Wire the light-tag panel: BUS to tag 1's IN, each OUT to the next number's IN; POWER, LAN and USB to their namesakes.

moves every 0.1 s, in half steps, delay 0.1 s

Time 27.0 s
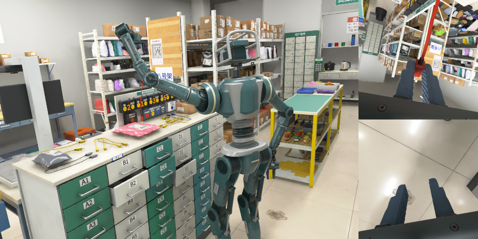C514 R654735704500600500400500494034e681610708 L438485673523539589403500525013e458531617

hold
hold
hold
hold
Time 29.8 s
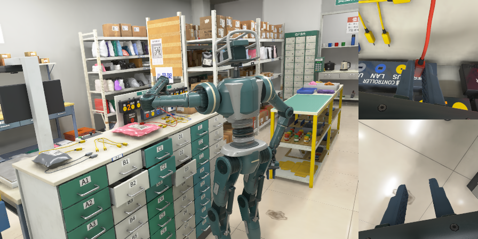C514 R654735704500600500400500494034e680610708 L454593712469588535424499435013e451564622

L464570532500466500500
L464544531500482500500
L470520524
L483506512
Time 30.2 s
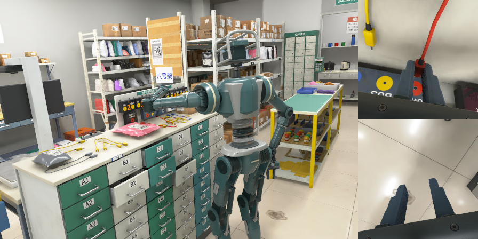C514 R654735704500600500400500494034e681610708 L447606718462588528440500420013e452569630

hold
hold
hold
hold
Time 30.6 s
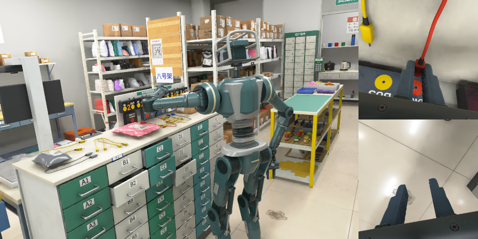C514 R654735704500600500400500494034e681610708 L446607719462588528440500420013e452569631

hold
hold
hold
hold
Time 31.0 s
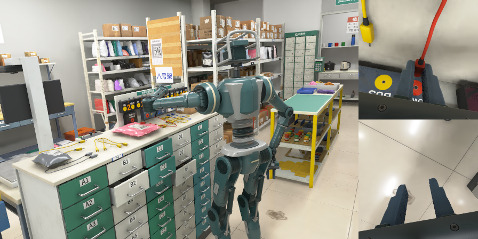C514 R654735704500600500400500494034e681610708 L446607719462588528440500420013e452569631

hold
hold
L490498503500498500500
L481496506
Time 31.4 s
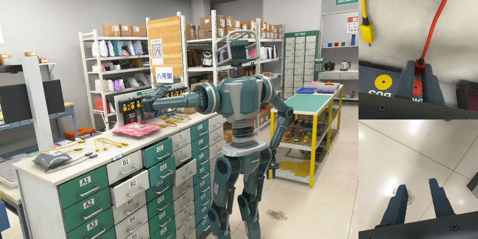C514 R654735704500600500400500494034e681610708 L446607719462588528440500420013e452569631

L476494510
L474496510503500501500
L476498512
L480498511
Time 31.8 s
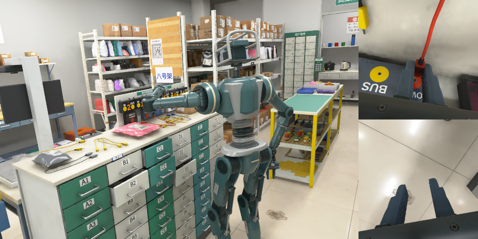C514 R654735704500600500400500494034e681610708 L440606721462588528441500420013e452569632

L487498511
L489500510
L488500508
L485500511
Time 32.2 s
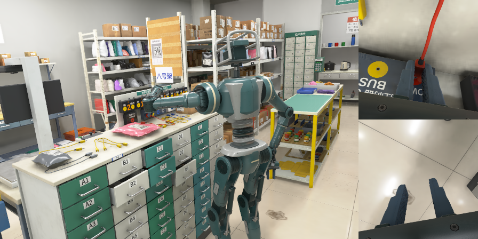C514 R654735704500600500400500494034e681610708 L438606723462588528440500420013e453569633

L478502516503500503500
L471502520504500507500
L467502523507498508500
L466502524
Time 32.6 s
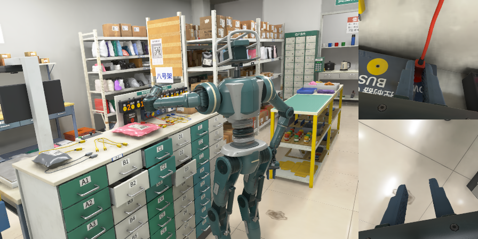C514 R655735704500600500400500494034e681610708 L437606724462588528440499420013e453569635

L464502524509500508500
L469502521
L484502509505498503500
L494502502502500499500
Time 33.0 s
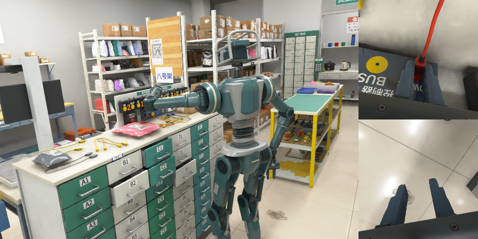C514 R655735704500600500400500494034e681610708 L436606725461587529440500420013e453569635

L496502501
hold
hold
L498502501500500500500
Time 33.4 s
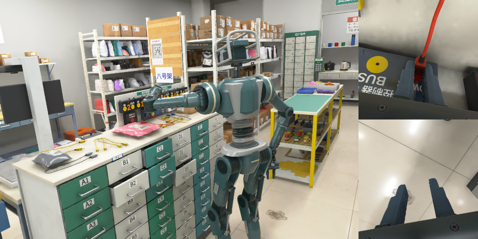C514 R654735704500600500400500494034e680610708 L436606725461587529440500420013e453569635

L498502501497500499510e500494500
L498502501497500499505e500494500
L499500498e499496498
L504500494
